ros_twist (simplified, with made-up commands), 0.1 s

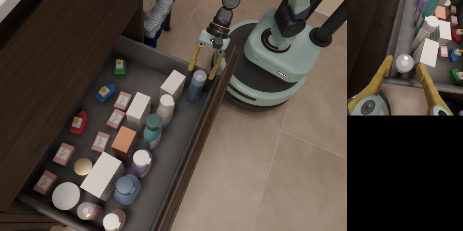R 383 -154 184, 63 11 -77, 11 -99 -5, 56. Camera 848 -41 915, -36 -13 -93, -54 84 9

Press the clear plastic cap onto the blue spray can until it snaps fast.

twist: {linear: {x: -0.054, y: -0.015, z: 0.112}, angular: {x: 0.00, y: 0.00, z: 0.00}}
gripper: {position: 0.056}
